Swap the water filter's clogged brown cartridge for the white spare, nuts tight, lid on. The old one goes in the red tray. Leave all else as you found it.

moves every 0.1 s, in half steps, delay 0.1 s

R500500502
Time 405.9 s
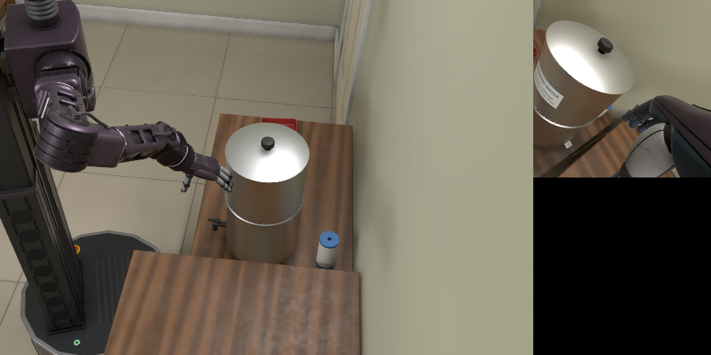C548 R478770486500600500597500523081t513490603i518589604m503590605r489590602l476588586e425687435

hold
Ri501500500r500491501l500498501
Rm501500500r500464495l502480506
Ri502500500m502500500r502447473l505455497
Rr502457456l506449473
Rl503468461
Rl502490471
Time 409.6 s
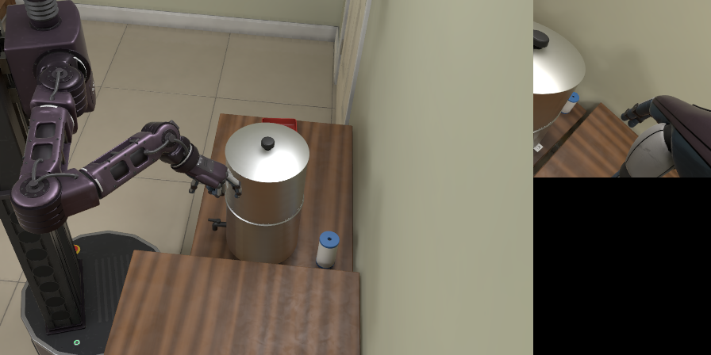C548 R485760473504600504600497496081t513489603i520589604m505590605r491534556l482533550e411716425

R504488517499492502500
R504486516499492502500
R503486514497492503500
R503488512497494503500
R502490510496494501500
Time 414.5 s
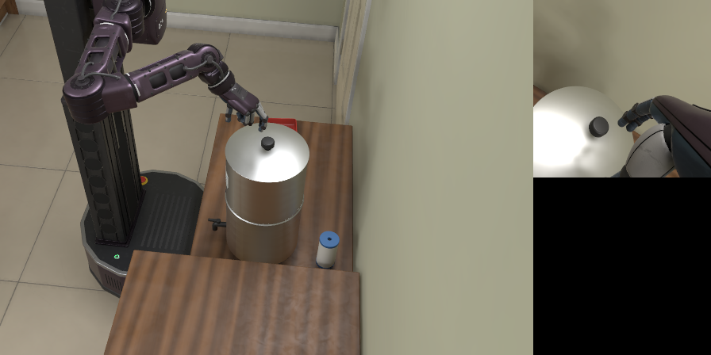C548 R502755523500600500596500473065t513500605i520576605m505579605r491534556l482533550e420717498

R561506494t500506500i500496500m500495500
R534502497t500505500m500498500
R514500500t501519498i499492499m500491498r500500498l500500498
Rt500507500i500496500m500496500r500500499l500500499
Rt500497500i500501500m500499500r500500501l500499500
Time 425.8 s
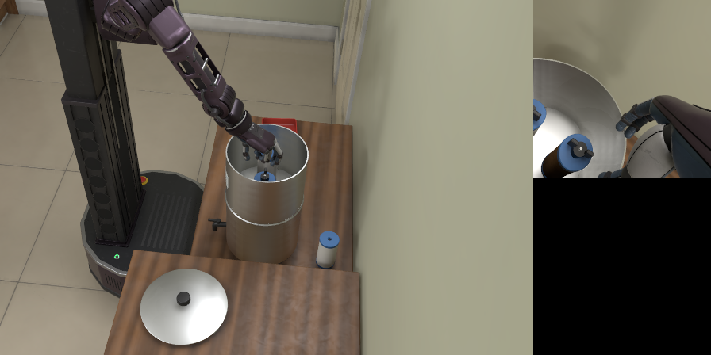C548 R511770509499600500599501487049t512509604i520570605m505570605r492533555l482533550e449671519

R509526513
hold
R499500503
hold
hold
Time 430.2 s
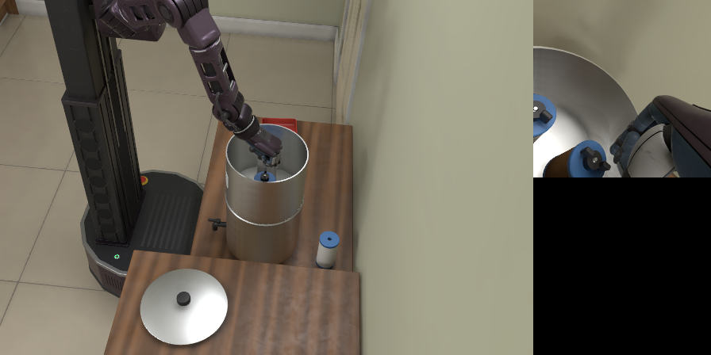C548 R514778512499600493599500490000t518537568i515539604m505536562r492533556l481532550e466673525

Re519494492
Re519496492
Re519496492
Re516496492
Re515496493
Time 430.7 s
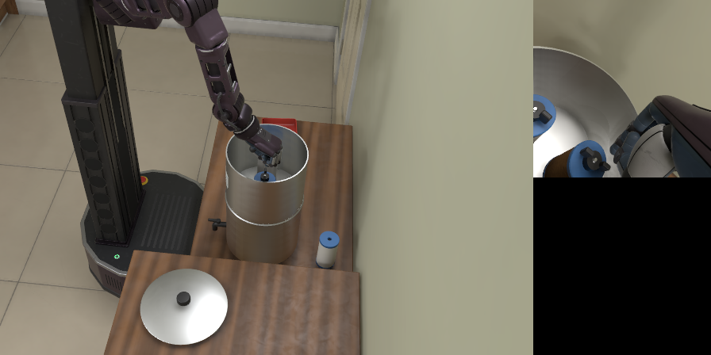C548 R514778512499600493599500490000t518537568i515539604m505536562r492533556l481532550e471671523

Re510498493
Re507498496
R498496501
R498496501
hold
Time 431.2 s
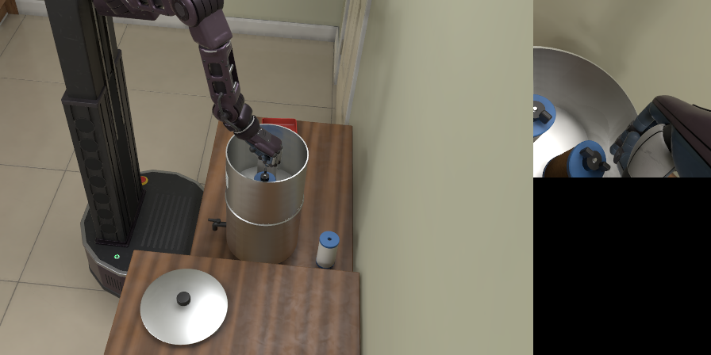C548 R514778512499600493599500490000t518537568i515539604m505536562r492533556l481532550e474671522

hold
hold
R509518506486500500500e527516516
R515538509475500502500e541534523
R511532510479500501500e530530516
R503512505491500501500e509516503
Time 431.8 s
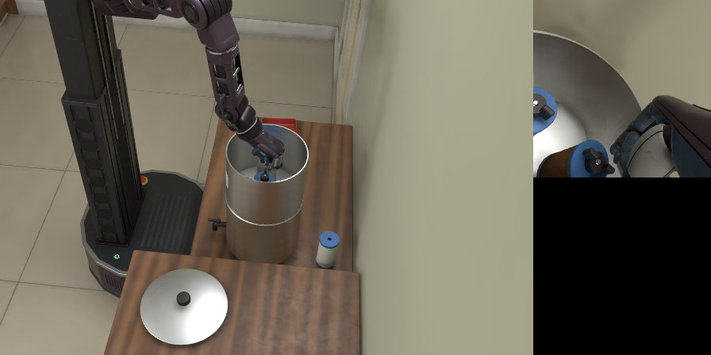C548 R516783513498598483599500489000t518537568i515539604m505536562r492533556l481532550e479674525

Re499502498
hold
hold
hold
hold
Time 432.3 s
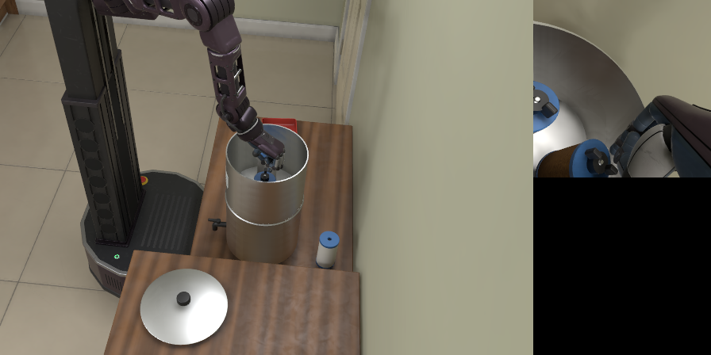C548 R516783513498598481599500490000t518537568i515539604m505536562r492533556l481532550e480675526

R501498502
R499498503
hold
hold
hold
R501514502
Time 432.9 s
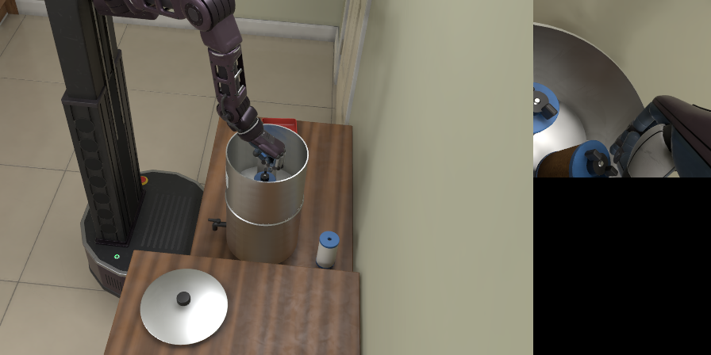C548 R517783513498598481599500490000t518537568i515539604m505536562r492533556l481532550e480675526

R501522502
R501518502
R498504501499500498500
hold
hold
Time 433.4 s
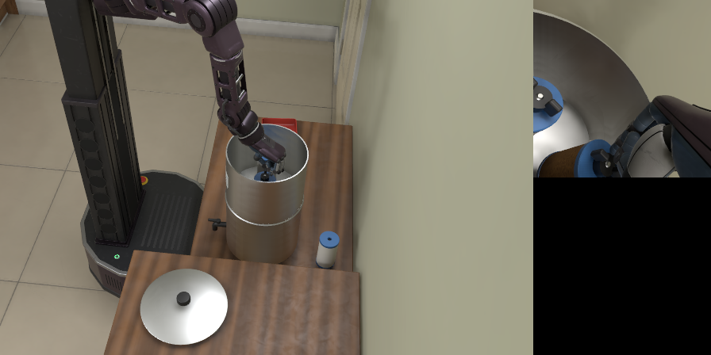C548 R517787513498598481599500490000t518537568i515539604m505536562r492533556l481532550e481678525

hold
hold
hold
R498500501
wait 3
R498478501
R497458502501498502500
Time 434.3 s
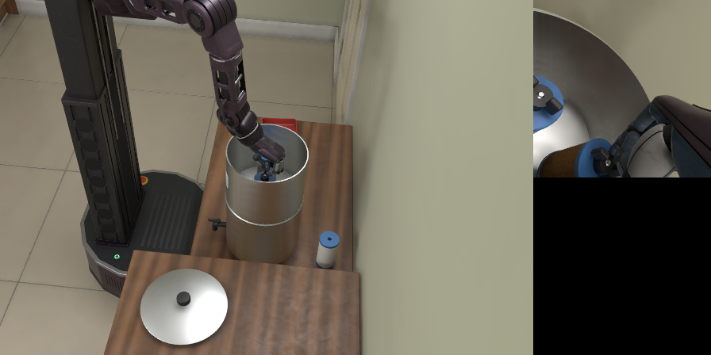C548 R517787512498598480599500490000t518537568i515539604m505536562r492533556l481532550e481679525

R494440502508492502500
R488432500517486501500
R483430496523482499500
R483434496523480499500
R487446499519484500500
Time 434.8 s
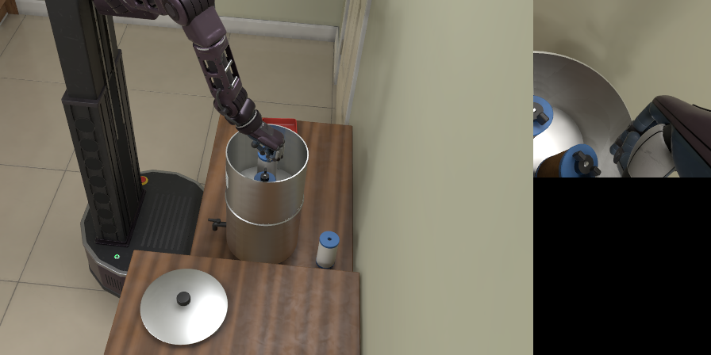C548 R515773512499600490600501498000t518537568i515539604m505536562r492533556l481532550e467667518

R491462501512488500500
R498480504
R501492504503498501500
hold
hold
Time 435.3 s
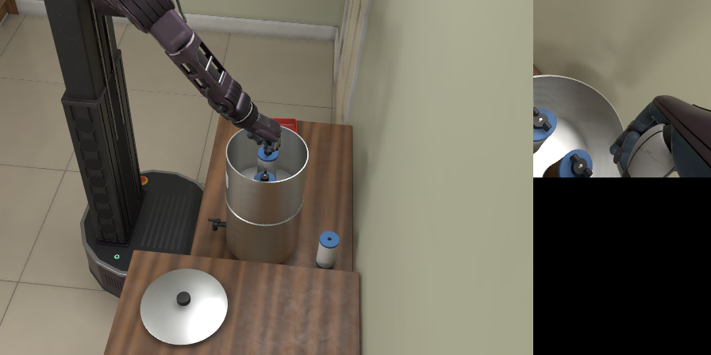C548 R513764512500600500600500507000t518537568i515539604m505536562r492533556l481532550e451666510

hold
R498498501
R499496498
R498492497500502500500
R495488492
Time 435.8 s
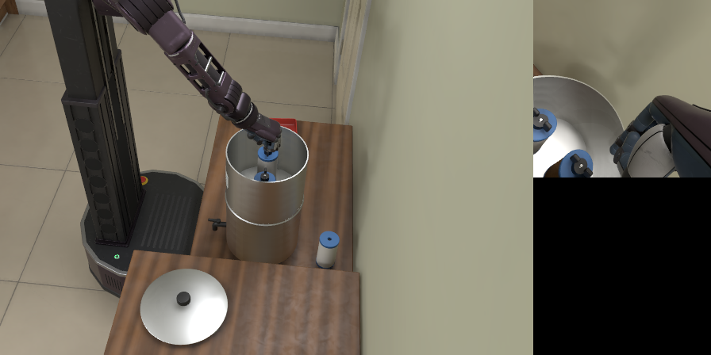C548 R513764512500600500600500507000t518537568i515539604m505536562r492533556l481532550e451667509

R491484487499504498500
R488480482499506498500
R485476481499506498500
R483472478500506500500
R479470475502508499500
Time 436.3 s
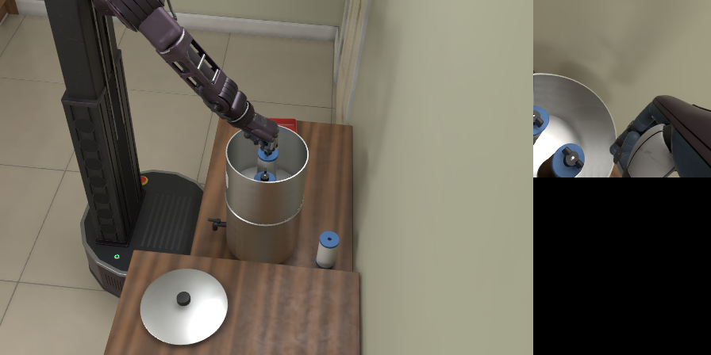C548 R511760508501600500600499503000t518537568i515539604m505536562r492533556l481532550e446664508

R478470474502508499500
R474472474503508498500
R471472474503510498500
R468474476504510499500e442506488
R468478480507510500500e439512487
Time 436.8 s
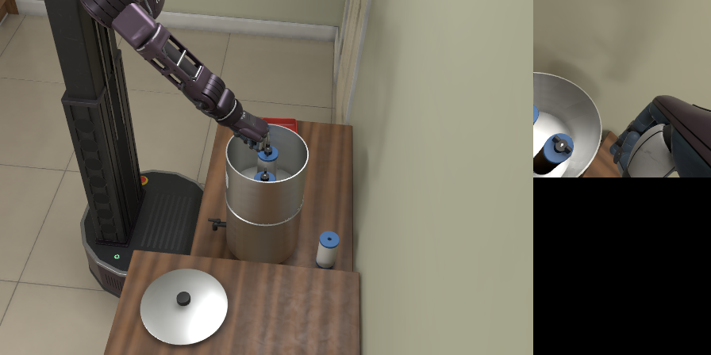C548 R505753501503600502600497496000t518537568i515539604m505536562r492533556l481532550e434662507

R467482483507510500500e439518487
R468486487509510499500e440524489
R470492491509510499500e443530489
R472496497510508501500e446536490
R476500504513506501500e450542489
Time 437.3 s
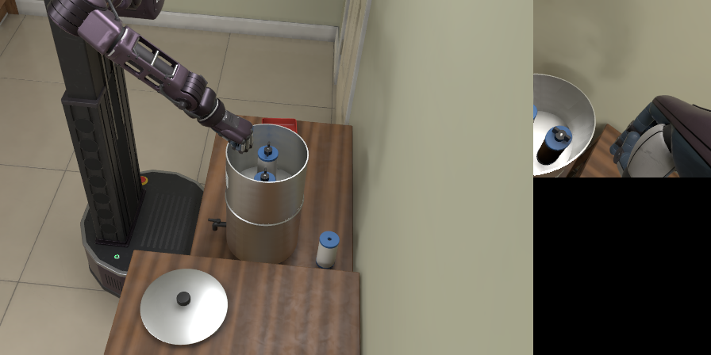C548 R496748496505599509599497486000t518537568i515539604m505536562r492533556l481532550e418667504

R480504510513504501500e455548489
R488508515513504501500e462552489
R495510522513502501500e472554490
R500510526511500502500e477554491
R507508529511498502500e487552492
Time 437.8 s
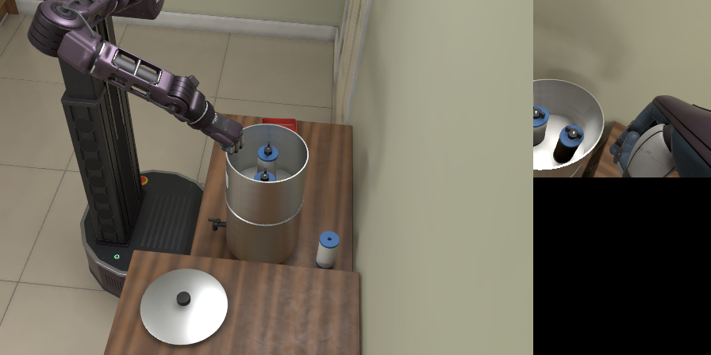C548 R492750499505598521598499482000t518537568i515539604m505536562r492533556l481532550e408678502

R514506532508496502500e495552492
R519504533507494503500e506552491
R523500532504494502500e509548492
R525496531501494502500e512542492
R528492532499492503500e521536491
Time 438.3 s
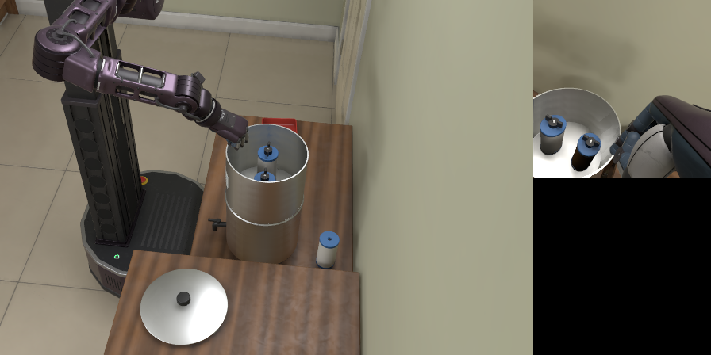C548 R495751506502596528599502486000t518537568i515539604m505536562r492533556l481532550e407691500

R529488529497492502500e526530493
R531484525494494502500
R529482522494496502500
R529478519491496501500
R529474515488496500500
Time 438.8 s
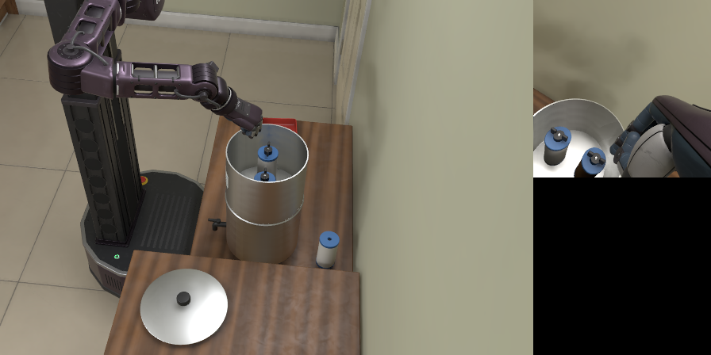C548 R502748512499597525600504491000t518537568i515539604m505536562r492533556l481532550e413697498

R526470511487498499500
R524470508487498499500e524502496
R520470506487500499500e522500497
R519470504486500500500e521496499
R517470501487502499500e519496500
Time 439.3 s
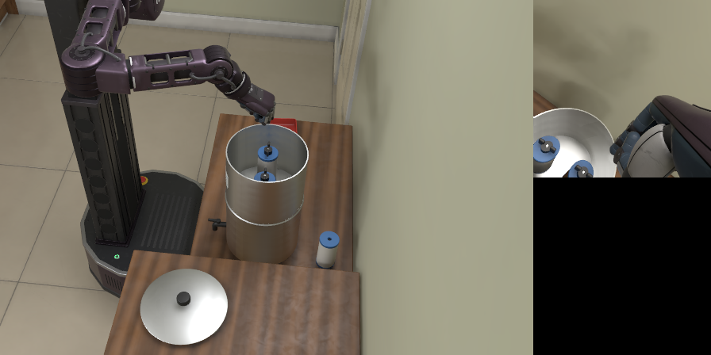C548 R509741514498599514600503493000t518537568i515539604m505536562r492533556l481532550e420698498

R514472500487502499500
R511474498490502499500
R509476499490502499500
R508480497492504498500e507496500
R506484498492502498500e507496500
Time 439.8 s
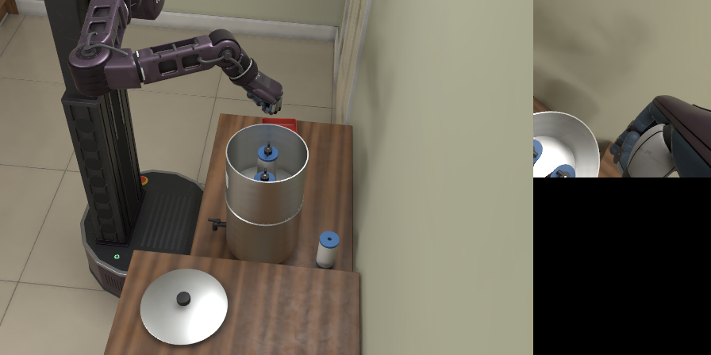C548 R512735513499600504600501491000t518537568i515539604m505536562r492533556l481532550e424697498

R503486501494502499500e504496499
R501490502e503498501
Re501500502
Re500500500
Re500500500
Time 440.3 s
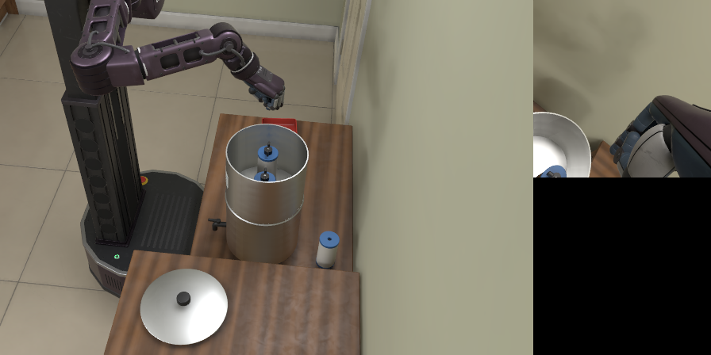C548 R513732512500600500599500489000t518537568i515539604m505536562r492533556l481532550e425696498

Re500500500
Re500500500
Re500500500
Re500500500
Re500500500
R501500504e503500501
Re503500501
Re500500500
Re500500500
Re500500500
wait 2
R501500502
R501506502e500508500
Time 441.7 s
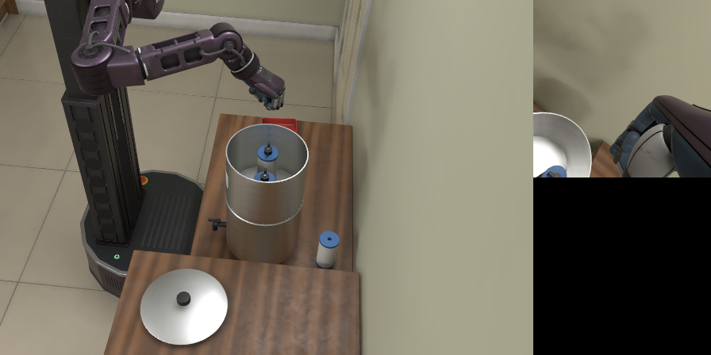C548 R513732512500600500599500489000t518537568i515539604m505536562r492533556l481532550e425696498

R499518503e500520500
R499532503e498534501
R499542503e498542501
R501554502e497546499
R499556503e497546499
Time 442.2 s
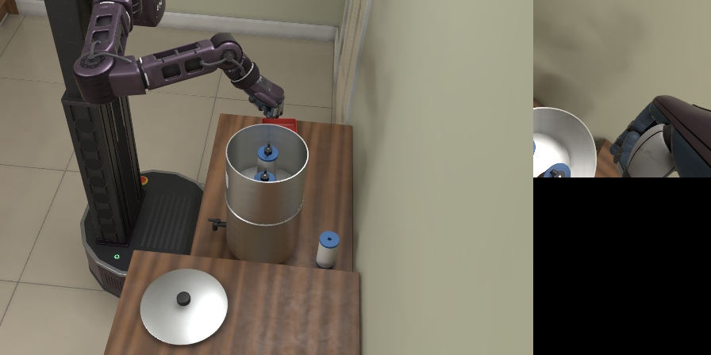C548 R513740512500600500599500489000t518537568i515539604m505536562r492533556l481532550e425702498

R499550503e497544499
R499542503e500542500
R499538503e500542500
R499540503e500542500
R499542503e500544500
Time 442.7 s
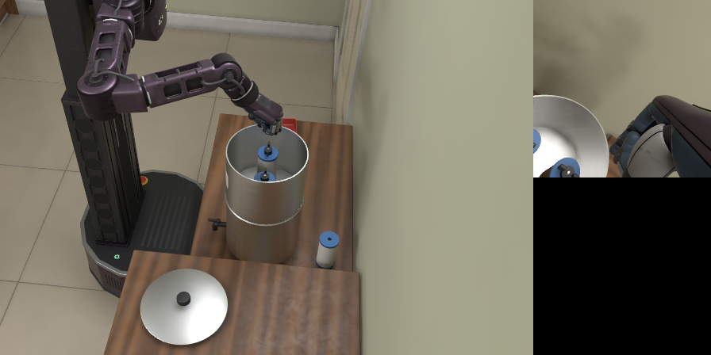C548 R513752512500600500599500489000t518537568i515539604m505536562r492533556l481532550e425714498

R501542502e500544500
R501540502e500544500
R499540503e500544500
R499544503e498544501
R499544503e500544500
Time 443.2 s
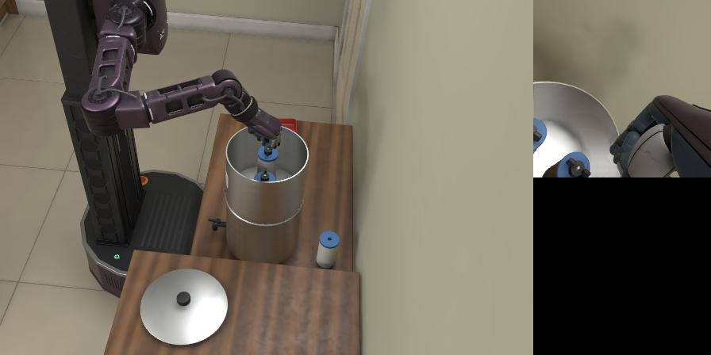C548 R513763512500600500599500489000t518537568i515539604m505536562r492533556l481532550e425725498

R499542503e500544500
R499534503e500544500
R499524503e500536500
R501510502e500518500
hold
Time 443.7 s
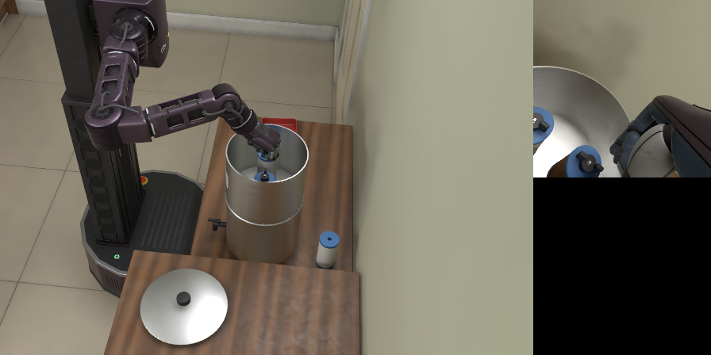C548 R513772512500600501599500489000t518537568i515539604m505536562r492533556l481532550e425736498

hold
hold
hold
R505518504491500501500
R512536507479500501500
R517554511473500503500
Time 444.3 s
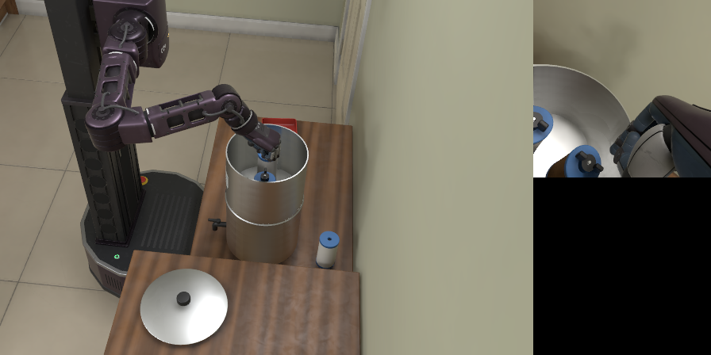C548 R513773512500600498599500489000t518537568i515539604m505536562r492533556l481532550e426737498

R515560509471500502500
R512558507479500501500
R506546506490500499500
R499528513
R491510520
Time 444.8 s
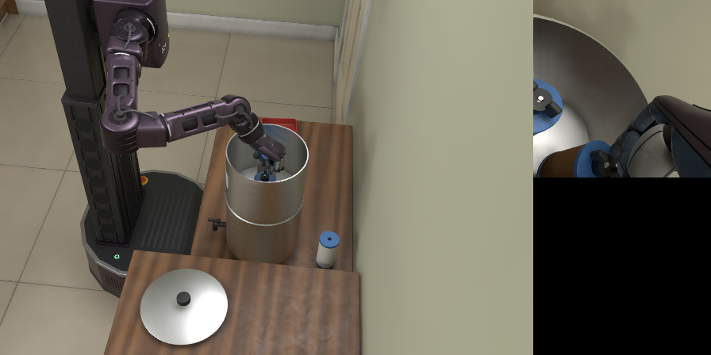C548 R517787513498598480599500489000t518537568i515539604m505536562r492533556l481532550e432740498

R485500521
R479498516498500501500
R475500509i500501500
R472500504
R466498489
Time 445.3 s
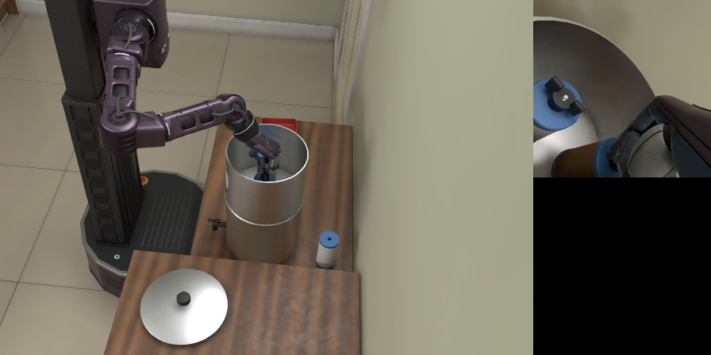C548 R513788516498598479599500489000t518537567i514542605m505536562r492533556l481532550e431740498

R467498471
R484498458
R511498455i500501500
R537500469i500501500
R551500491i499504501
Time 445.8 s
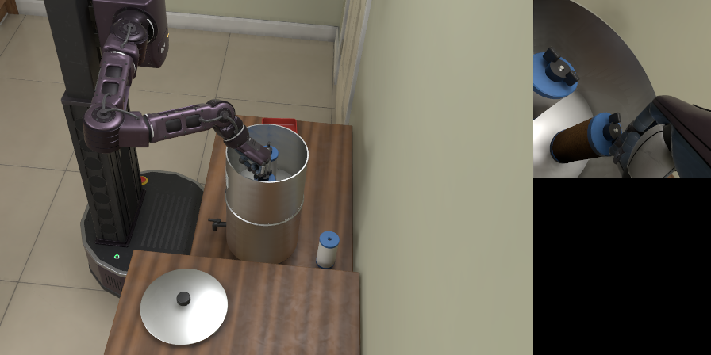C548 R509788509498598479599500489000t518536568i515537604m505536562r492533556l481532550e424738498

R548500519t500501500i499506502
R533500540i498507502
R504500547
R481500544i499504501
R479498526
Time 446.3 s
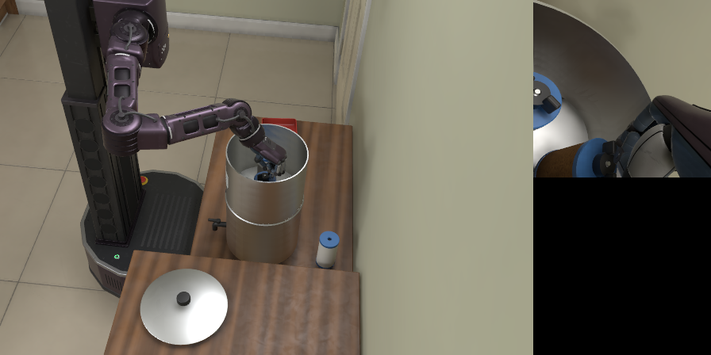C548 R517788513498598479599500489000t518537568i514540605m505536562r492533556l481532550e433740498

hold
hold
hold
R477500505
R460498505i500501500
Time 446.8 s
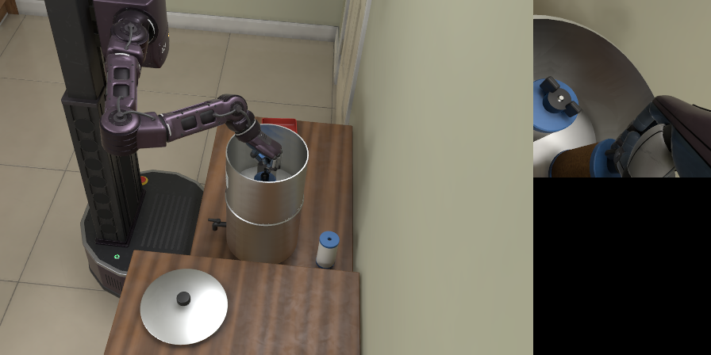C548 R515788516498598479599500489000t518537568i514542605m505536562r492533556l481532550e432740498

R457498485i500499499
R472498461
R498500453
R525500458i500501500
R545500481
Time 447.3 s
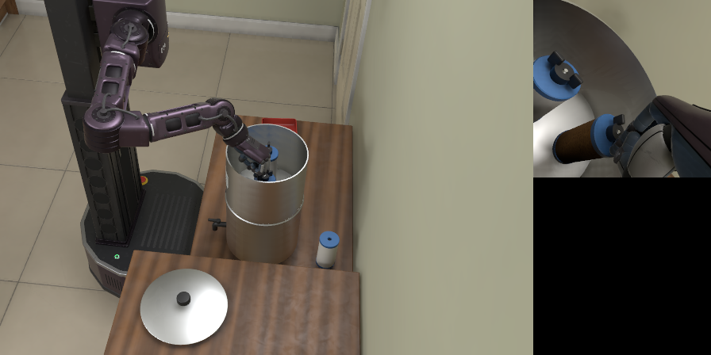C548 R508788510498598479599500489000t518537568i515538604m505536562r492533556l481532550e423738498

R552498502i500502500
R541500530i499503500
R524500549
R497500554i499504501
R470500546i499504501
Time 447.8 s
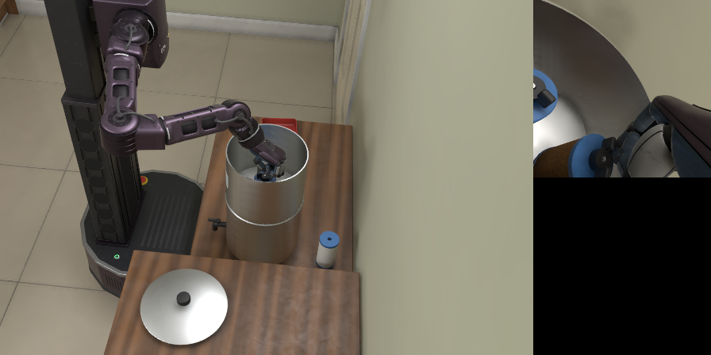C548 R517788511498598479599500489000t518537568i515538604m505536562r492533556l481532550e433740498

R452498522i499505501
R449498495i499505501
R462498470
R482500457i499503500
R511500455i499503500
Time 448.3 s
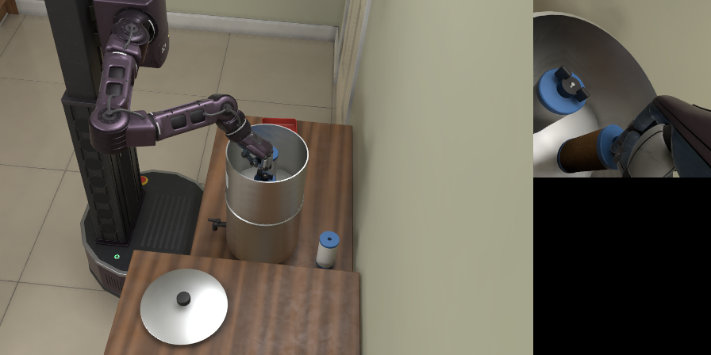C548 R508788514498598479599500489000t518537568i514542605m505536562r492533556l481532550e425739498

R534500464
R548498490i499506501
R550500515i499507501
R537500538
R514500551i498508501
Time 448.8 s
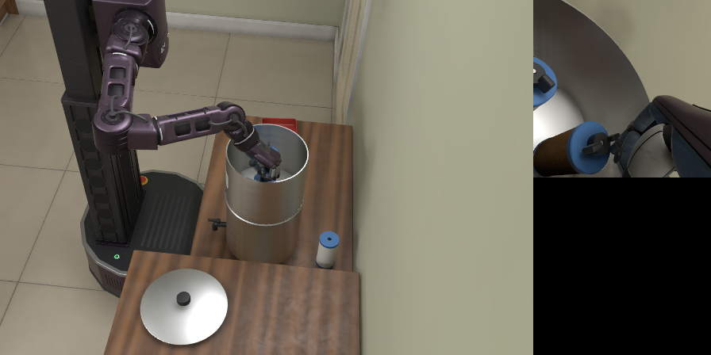C548 R515787508498598479599500489000t518537568i514540604m505536562r492533556l481532550e430740498

R484500549
R462500537
R452498510i499503500
R451498484i499502500
R469500463
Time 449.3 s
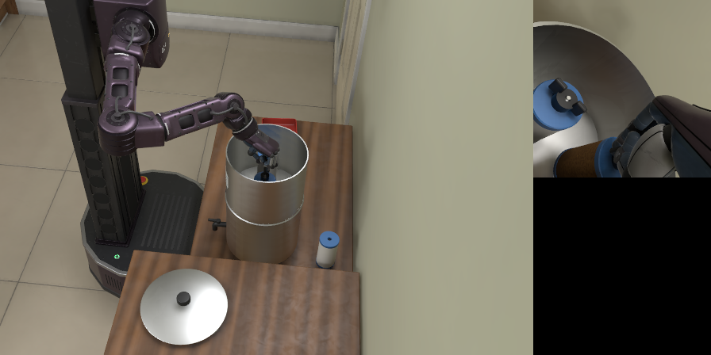C548 R512787517498598479599500489000t518537568i513546606m505536562r492533556l481532550e429740498

R493500449i500501500
R520500454i500501499
R541498471i499503500
R550498501
R547500524i499506501e549508502
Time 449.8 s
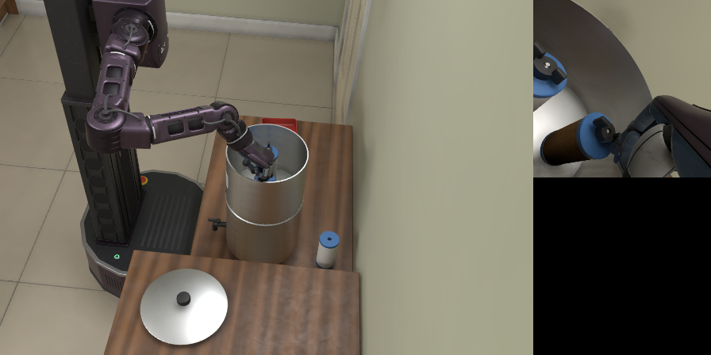C548 R511787507498598479599500489000t518537568i515540604m505536562r492533556l481532550e426739498

R527500545i499507501e536502500
R502500554
R473500544i499506501
R455500527
R451498498i499503500
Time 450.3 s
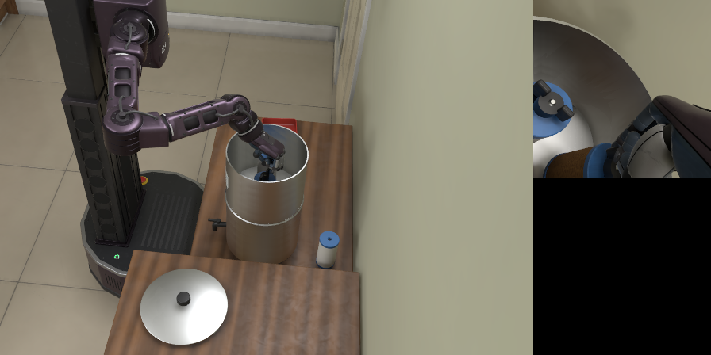C548 R515787516498598479599500489000t518537568i514544606m505536562r492533556l481532550e432740498

R459498474i500500499
R487500461i500498499
R508498461i500497499
R511490481i500501500
R503480501502502499500i500501501
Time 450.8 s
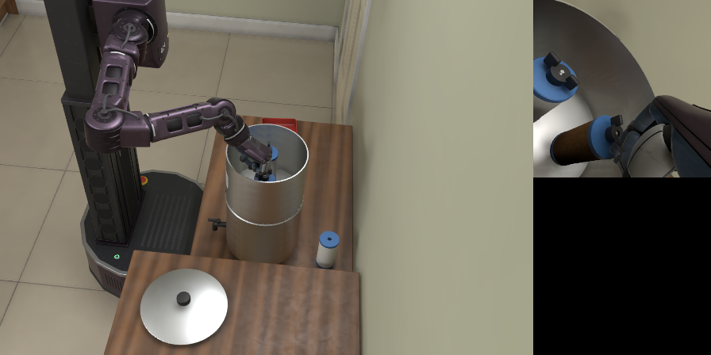C548 R509787510498598479599500489000t518537568i515539604m505536562r492533556l481532550e424738498

R505472511511512498500
R514468510521522496500i500501500
R521468510527526494500
R517474508526526495500
R510484505517518496500i500498500
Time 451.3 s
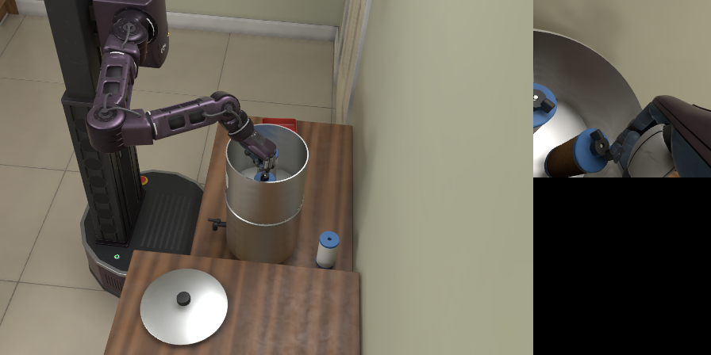C548 R512781511499600492597499477000t518537568i515540604m505536562r492533556l481532550e426738498

R505492504508508497500
Ri500499500
R499498503500500500500i500501500
hold
hold
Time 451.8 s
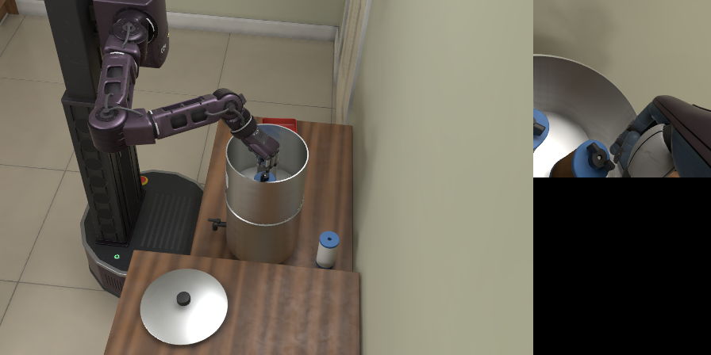C548 R513778512500600500595500469000t518537568i515539604m505536562r492533556l481532550e427738498

Rt500500502i499504502m500500501
Rt499499513i499517504m499501510
Rt497485531i500532504m499510528
Rt496462534i503541500m499535539l501500500
Rt497458522i506533497m501546531
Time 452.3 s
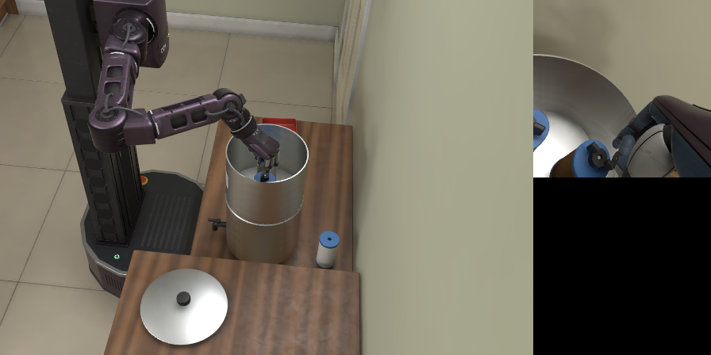C548 R513778512500600500595500469000t517535582i514555608m504537575r492533556l481532550e427738498

Rt498467505i505520496m501540514
Rt499484498m501524502
hold
hold
hold
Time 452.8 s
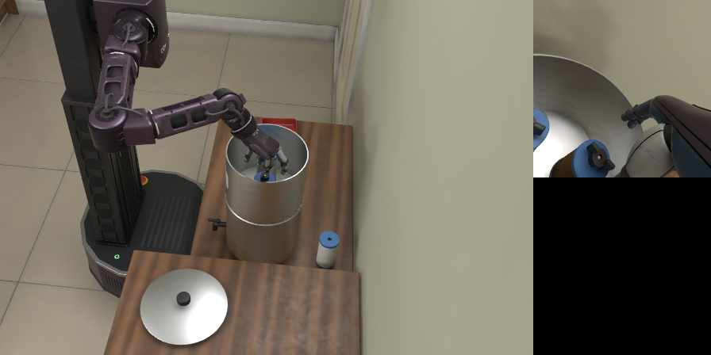C548 R513778512500600500595500469081t513491603i520589604m505588606r492533556l482532550e427738498

R501508502500504500500t500514501i500491501m500491500
R501516502500508500500t500516501i500488501m500488500
R499520503500510500500t500514501i500488501m500489500
R499520503500510500500t500512500i500489500m500488500
R501518502500508500500t500513500i500489500m500488500
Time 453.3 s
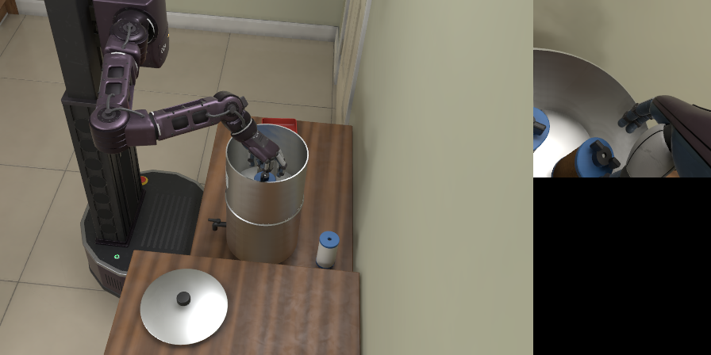C548 R513782512500600500593500464058t513506605i519576606m505577605r492533556l482532550e427738498

R501514502t500506500i500491500m500488500
R499514503t500504500i500490500m500490500
R499512503t500503500i500495500m500495500
R499512503i500496500m500497500
R501512502i500497499m500498499
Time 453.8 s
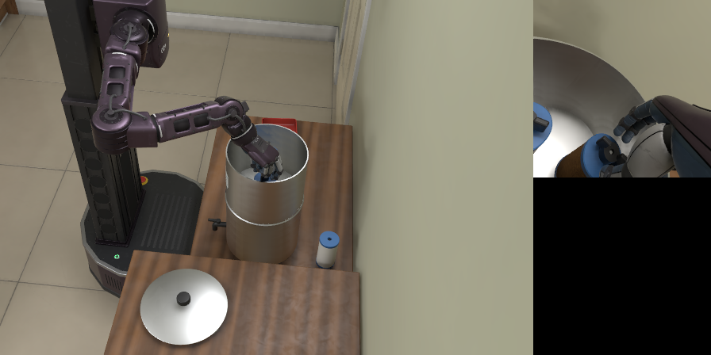C548 R513786512500600500592500461034t513516605i519562606m505562605r492533556l482532550e428739498

R499512503t501512497i500492498m500492498r500500498l500501498
R499512503t500501500i501500500m500499500r499500500l500501500
hold
Rr500500501l500500501
Ri500501500
